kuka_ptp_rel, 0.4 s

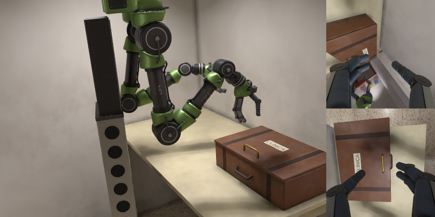R joints -5 -3 139 -2 -90 161, 461 -227 325, 14 -23 -96, -95 -30 -6, 69, tips 0 -44 145, 12 42 147, -12 43 147. L joints -5 -20 141 18 -35 -166, 494 104 380, 63 -50 -60, 75 19 63, 50, tips 0 34 145, 12 -33 147, -12 -32 146. Torso joints 731. Base. Camera -102 -1435 815, 15 94 -31, 98 -19 -9

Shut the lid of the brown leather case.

R: PTP_REL {A1 0.23, A2 -0.05, A3 -0.28, A4 0.17, A5 0.33, A6 -0.15}
R: GRIP(69.7)
